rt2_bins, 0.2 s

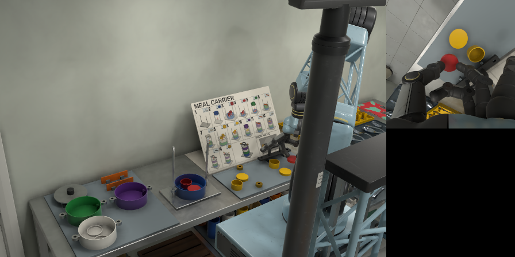R 557 -465 75, 0 0 -100, 79 61 0, 25, tips 0 -25 176, 30 123 158, 0 23 179, -30 -26 119. Base. Camera -506 774 972, 74 -51 -45, -56 -83 2

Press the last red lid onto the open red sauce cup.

0 133 145 143 128 128 111 238 128 128 128 128 128 128 128 128 128 128 128 128 128 128 128
